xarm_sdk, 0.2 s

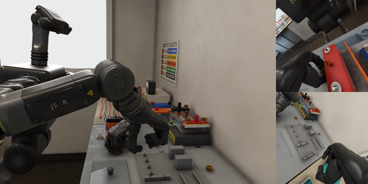R 415 -429 194, 0 0 -100, 87 50 0, 10, tips 18 29 106, 18 65 108, 6 44 74, -10 40 66, -21 39 60. L 351 -62 19, 0 0 -100, 97 25 0, 21, tips 15 -29 124, 24 -64 126, 6 -65 125, -10 -40 66, -22 -39 60. Base. Camera 326 -903 442, 13 97 -19, 99 -13 3
right.set_servo_cartesian([415.1, -428.8, 193.5, 179.8, -0.1, 119.8])
right.set_gripper_position(93)
right.move_thumb(17.9, 28.8, 106.0)
right.move_index(17.5, 64.8, 107.7)
right.move_middle(6.1, 43.7, 73.9)
right.move_ring(-9.8, 40.0, 65.8)
right.move_little(-21.4, 39.4, 59.8)
left.set_servo_cartesian([351.3, -61.8, 18.7, 179.9, 0.0, 104.2])
left.set_gripper_position(183)
left.move_thumb(14.6, -28.8, 124.3)
left.move_index(23.7, -64.0, 125.7)
left.move_middle(6.4, -64.8, 125.0)
left.move_ring(-9.9, -39.8, 65.9)
left.move_little(-21.6, -39.1, 59.8)
base.move(0.0, 0.0, 0.0)

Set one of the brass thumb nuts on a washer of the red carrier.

right.set_servo_cartesian([415.1, -428.8, 193.6, 179.8, -0.1, 119.8])
right.set_gripper_position(92)
right.move_thumb(17.9, 28.2, 106.8)
right.move_index(17.5, 64.2, 107.6)
right.move_middle(6.5, 43.9, 74.5)
right.move_ring(-9.8, 40.2, 65.8)
right.move_little(-20.9, 39.4, 59.1)
left.set_servo_cartesian([351.6, -61.3, 16.7, 179.9, 0.0, 104.3])
left.set_gripper_position(169)
left.move_thumb(15.6, -33.8, 123.3)
left.move_index(22.7, -61.0, 124.7)
left.move_middle(6.4, -62.8, 124.0)
left.move_ring(-9.9, -40.8, 64.9)
left.move_little(-21.3, -39.4, 59.1)
base.move(-0.1, 0.2, 0.0)
